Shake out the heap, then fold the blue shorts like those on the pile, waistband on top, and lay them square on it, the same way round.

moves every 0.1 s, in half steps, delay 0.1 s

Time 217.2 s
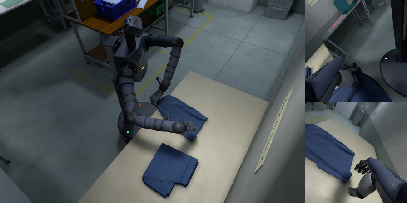C550 R540800428504600503571495570055t515512624i521582625m504582625r487583622l473585610e454770438 L484832518500600500587500549000t520453622i531444626m504451624r487453622l473451609e532727576

hold
R499504514498502504500t500499500i500501500m500502500r500501500l500501500
R498508530493502507500t500498500i500502500r500502500l500502500
R499510542491502509500t500498500i500502500m500502500
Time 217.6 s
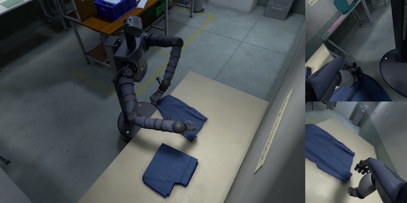C550 R540800429502600503572496569056t515511624i521582625m504582625r487583622l473585610e453770438 L484832518500600500587500549000t520453622i531444626m504451624r487453622l473451609e532727576

R498514550491502509500t500497500i500503500m500502500r500502500l500502500
R497516558491500509500t500498500
R497516560491500509500t500498500i500502500m500502500r500502500l500502500
R497518564493502509500
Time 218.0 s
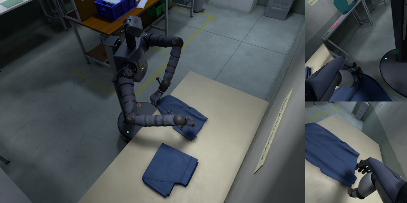C550 R539803440495600495572507569061t515509624i521585625m504585625r487585622l472588610e451772438 L484832518500600500587500549000t520453622i531444626m504451624r487453622l473451609e532727576

R496520568493502507500t500498500i500502500m500502500r500502500l500501500
R497522566491502507500
R495524564491502509500t500498500i500502500m500502500r500502500l500502499e508502503
R495522560493500509500t500498500e510506505
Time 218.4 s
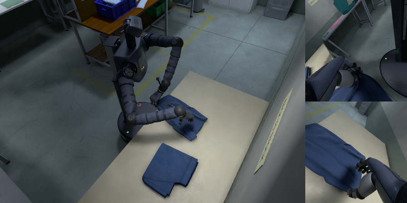C550 R538808454489599489573516567065t515507624i521587625m504587625r487587622l472589609e451774439 L484832518500600500587500549000t520453622i531444626m504451624r487453622l473451609e532727576

R494522554493500507500t500498500i500502500m500502500r500502500l500502499
R494524546493502509500t500498500l500501500
R495524538493502509500l500499500
R494530524l500500501
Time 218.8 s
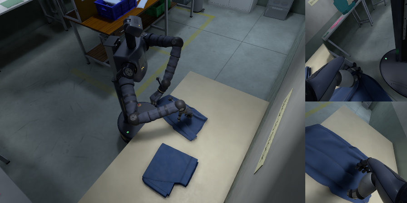C550 R536813465481597484572525565069t515505624i521589625m504589625r487589622l472591608e454776440 L484832518500600500587500549000t520453622i531444626m504451624r487453622l473451609e532727576

R491538511498500502500l500501500
R492542505
R494544505 L500500500
R496540504
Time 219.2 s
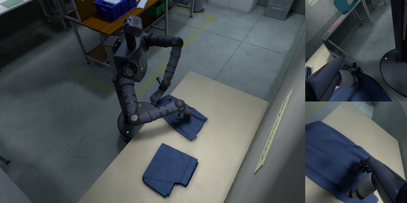C550 R535821469479596481572528564070t515504624i521589625m504589625r487589622l473592608e454778441 L484832518500600500587500549000t520453622i531444626m504451624r487453622l473451609e532727576

R496530502
R494516498
R491506491
R489498485
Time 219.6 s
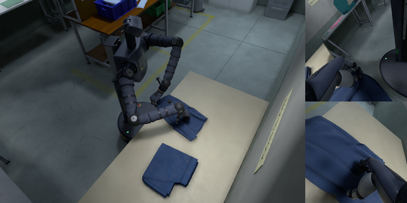C550 R534827469479596481571528564070t515504624i521589625m504589625r487589622l473592608e452780442 L484832518500600500587500549000t520453622i531444626m504451624r487453622l473451609e532727576

R488498481
R486500477
R486500477
R486498477
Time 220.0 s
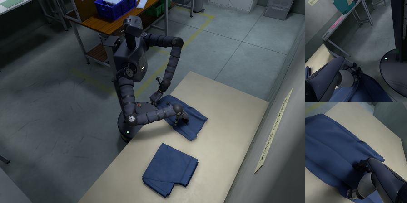C550 R531828465479596481572528564070t515504624i521589625m504589625r487589622l473592608e449779441 L484832518500600500587500549000t520453622i531444626m504451624r487453622l473451609e532727576

R486498477
R486498477
R486494477
R486492477
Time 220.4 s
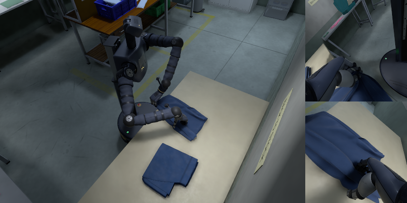C550 R528827460479596481572528564070t515504624i521589625m504589625r487589622l473592608e445777439 L484832518500600500587500549000t520453622i531444626m504451624r487453622l473451609e532727576

R484490475
R486490475
R486492475
R484492473
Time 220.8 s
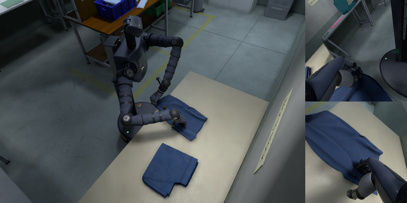C550 R525825454479596481572528564070t515504624i521589625m504589625r487589622l473592608e441774438 L484832518500600500587500549000t520453622i531444626m504451624r487453622l473451609e532727576

R484492471
R484494471
R482496472
R484496475
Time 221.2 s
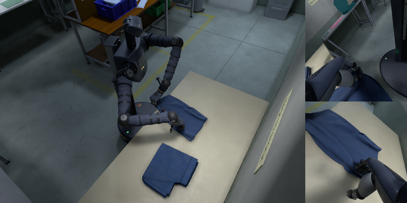C550 R521824448479596482572528564070t515504624i521589625m504589625r487589622l473592608e437771437 L484832518500600500587500549000t520453622i531444626m504451624r487453622l473451609e532727576

R490496481
R495498490
hold
hold
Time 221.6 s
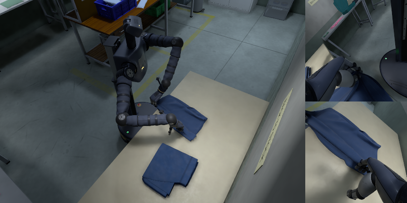C550 R519823443479596481572528564070t515504624i521589625m504589625r487589622l473592608e435769436 L484832518500600500587500549000t520453622i531444626m504451624r487453622l473451609e532727576

hold
hold
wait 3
R499490508502500496500t500503500i500498500m500499500r500499500l500499501
R501482514505502492500t500508500i500495500m500498500r500497500l500497501
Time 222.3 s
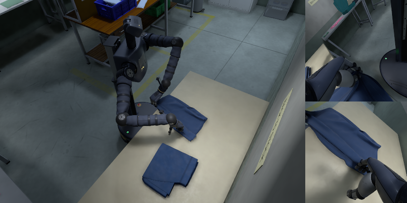C550 R519823444479596482572528564070t515504624i521589625m504589625r487589622l473592608e435769436 L484832518500600500587500549000t520453622i531444626m504451624r487453622l473451609e532727576

R503476516507504493500t500503500i500498500m500499500
R502474520507502493500t501510500i500494500m500496500r500497500l500498500
R504476522507502493500t500501500i500499500m500499500r500498500
R504480524507504493500t500507500i500495500m500498500r500497500l499499499
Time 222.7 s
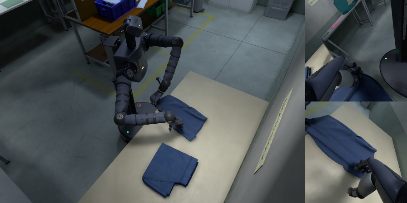C550 R519818448485598486574520564058t515512625i521584625m504586625r487586622l473586610e432767436 L484832518500600500587500549000t520453622i531444626m504451624r487453622l473451609e532727576

R505490531506502495500t500497500i500499500m500497500l499501499
R507500539504502494500t500499500m500496500r500497500l499503499
R508506543504502494500l499501499
R510506547504504494500i500499500m500497500r500498500l499504498
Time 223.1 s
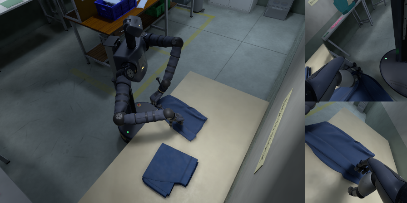C550 R521817455489599491576514563055t515512625i521582625m504583625r487583622l474583611e431766435 L484832518500600500587500549000t520453622i531444626m504451624r487453622l473451609e532727576

R510506549504504494500t500504500i500497500m501500500l499501498
R510508549504502494500t500502500m500498500r500498500l499506498
R508508547504502494500t500505500i500497500l499499498e502504500
R506508543504502494500t500501500m500497500r500498500l499500499
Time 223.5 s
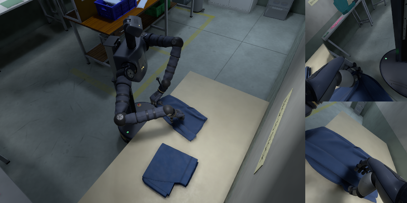C550 R524818466493600494578509562051t515514625i521580625m504581625r487581622l473585610e432769436 L484832518500600500587500549000t520453622i531444626m504451624r487453622l473451609e532727576

R507508535504502494500t500504500i500498500m500499500l500496500
R506512529504502494500t500499500i500499500m500498500r500498500
R501516516504502496500r500499500
R500522506t500499500r500499500l500499500
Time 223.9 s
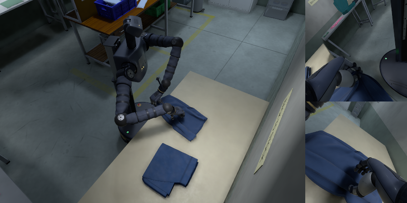C550 R525821473497600498579504561047t515517625i521578625m504579625r487579622l473581609e433770436 L484832518500600500587500549000t520453622i531444626m504451624r487453622l473451609e532727576

R500526502
R498530500l500499500
R498530500
R498528502t500501500i500499500
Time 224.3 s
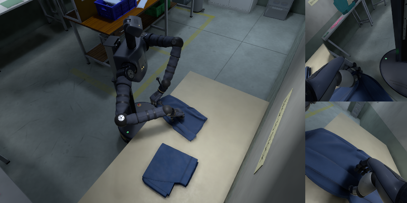C550 R525827474497600498580503560047t515516625i521578625m504578625r487579622l473580609e432772437 L484832518500600500587500549000t520453622i531444626m504451624r487453622l473451609e532727576

R500522502
R500518500
hold
hold
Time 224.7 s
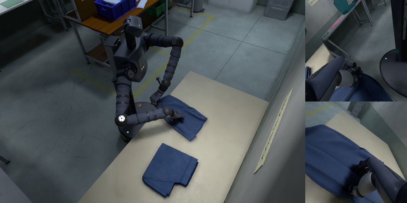C550 R524832474497600498580503560046t515516625i521577625m504578625r487578622l473580609e432774438 L484832518500600500587500549000t520453622i531444626m504451624r487453622l473451609e532727576

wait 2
R500502500m500499500r500499500l500499500
Rm500501500r500498500l500498500
R500504502t500505499i500497500m500499500r500494500l500494500
Rt500504500m500496500r500496500l500497500
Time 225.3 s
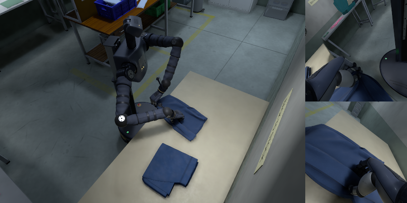C550 R524832474497600498580503560046t515516625i521577625m504578625r487578622l473580609e432774438 L484832518500600500587500549000t520453622i531444626m504451624r487453622l473451609e532727576

Rt500506499i500497500m500498500r500496500l500496500
R500500500t501515497i500492498m500496499r500497500l500497500
Rt501521495i499489498m500495499r500496500l500496500
Rt501519495i499490498m500494499r500496500l500497500
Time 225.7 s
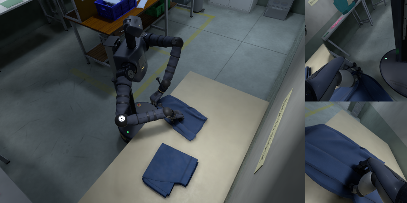C550 R524832474497600498580503560034t516524623i521572625m504575625r487572622l473574609e432774438 L484832518500600500587500549000t520453622i531444626m504451624r487453622l473451609e532727576

Ri500493499m500494499r500496500l500496500
Rt500505500i500495500m500495500r500495500l500495500
R498500498t500500501i500497500r500496500l500495500
Rt500502500i500496499m500496500r500496500l500495500
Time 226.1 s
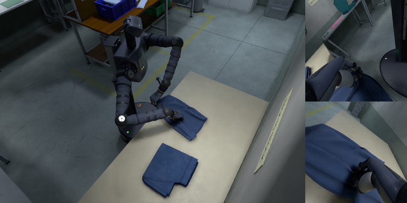C550 R525832474497600498580503560007t517542619i521561623m504567624r487567622l473569609e432774438 L484832518500600500587500549000t520453622i531444626m504451624r487453622l473451609e532727576

Rt500503499i500496499m500496499r500496500l500496500
Rt500505499i500496500m500496500r500496500l500497500
R498500500t501509497i500494499m500496499l500498500
Rt501512495i500492497m500495499r500498500l500498500
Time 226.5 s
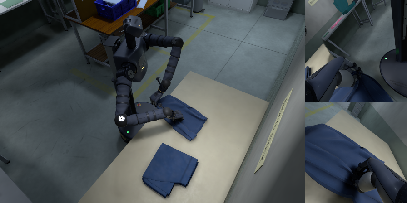C550 R524832474498600498580503560004t516542620i521559623m504563624r487562622l473564609e432774438 L484832518500600500587500549000t520453622i531444626m504451624r487453622l473451609e532727576

R498500500t502516493i500489496m500494498r500497500l500497500
R498500498t502516493i499488496
Rt502517492i499487496m500496499r500497500l500498500
Rt502518491i499485495m500496499l499498500
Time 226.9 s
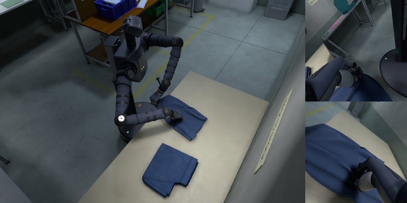C550 R524832473498600498580503560000t517545620i521559624m504558623r487559622l473561609e432774438 L484832518500600500587500549000t520453622i531444626m504451624r487453622l473451609e532727576

Rt502519491m501496499r500498500l499498500
Ri499484494m501495499r500498500l500498500
Rt502520490r500497500l500498500
Ri499483494l500498500
Rm500495498l500498500
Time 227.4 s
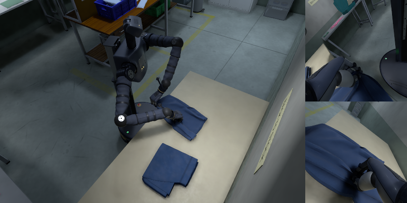C550 R524832473498600498580503560000t516545621i521559625m505556623r487556622l473558609e431774438 L484832518500600500587500549000t520453622i531444626m504451624r487453622l473451609e532727576

Rt502521489
Ri499482493m500494498r500498499l500499500
Rl500499500
Rt503522489
Rr500499500l500499500
Rt503523489i500482493
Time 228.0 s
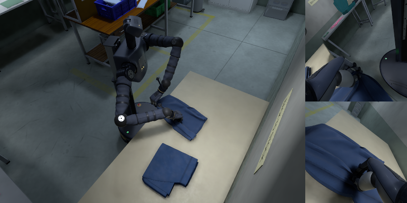C550 R524832473498600498580503560000t516544621i520558625m504555624r487553621l473555609e431774438 L484832518500600500587500549000t520453622i531444626m504451624r487453622l473451609e532727576

Rm500494498r500499500
hold
R498498500t503523488i500480492r500499500l500499500
R498492500r500499500
R498486500m501493497
R498478498t502524488r500499500l500499500
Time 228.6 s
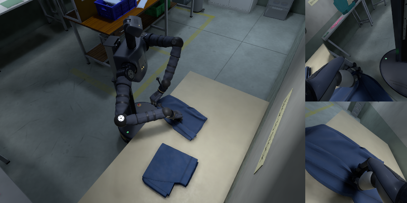C550 R524831473497600498580503560000t517545622i522558626m504555624r487552622l473554609e431773437 L484832518500600500587500549000t520453622i531444627m504451624r487453622l473451609e532727576

R498474498
R498472500r500499500
R496470500
R496470498i497480492r500499500l500499500
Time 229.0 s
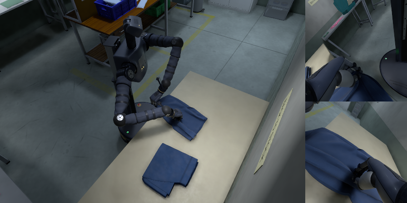C550 R523826473498600498580503560000t517545622i522559626m504555625r487551622l473553609e431771437 L484832518500600500587500549000t520453622i531444626m504451624r487453622l473451609e532727576

R496474496
R495480494i499479492
R491484491m500493497
R489486487t504524487
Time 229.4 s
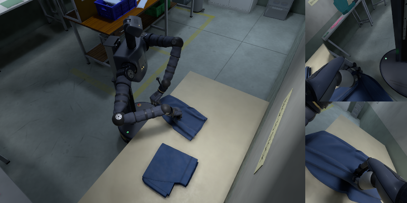C550 R522820472498600498580503560000t516545622i521559626m504555625r487551622l473552609e429768436 L484832518500600500587500549000t520453622i531444626m504451624r487453622l473451609e532727576

R487486487r500499500
R485488485t502524487i496480491m501492496l500499500
R485488485
R487490485
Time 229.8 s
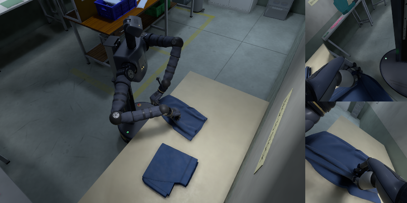C550 R519818469497600498580503560000t517546622i523558626m504554624r487550622l473552609e426763435 L484832518500600500587500549000t520453622i531444626m504451624r487453622l473451609e532727576

R487492485
R487500487502500496500
R489506487504500494500
R489512487504500494500
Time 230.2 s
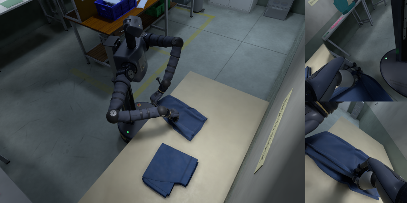C550 R516817466499600500580501561000t516546622i523558626m504554624r487550622l473551609e422758435 L484832518500600500587500549000t520453622i531444626m504451624r487453622l473451609e532727576

R489516487505500492500
R489518487505500492500
R491518487505502492500
R491518487505502492500
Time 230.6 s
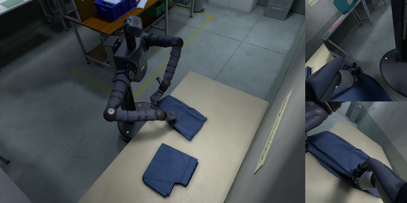C550 R514820464504600504579494561000t516546622i523558626m504554624r487550622l473551609e419753435 L484832518500600500587500549000t520453622i531444626m504451624r487453622l473451609e532727576

R491518487505500492500
R493516489505500492500
R495512492505500492500
R497506494
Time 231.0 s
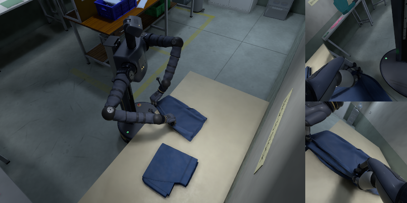C550 R512824462510599508579488560000t516546622i523558626m504554624r487550622l473551609e417750435 L484832518500600500587500549000t520453622i531444626m504451624r487453622l473451609e532727576

hold
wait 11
Re500500500
R500502502502500496500e498496502
R494504498504502494500
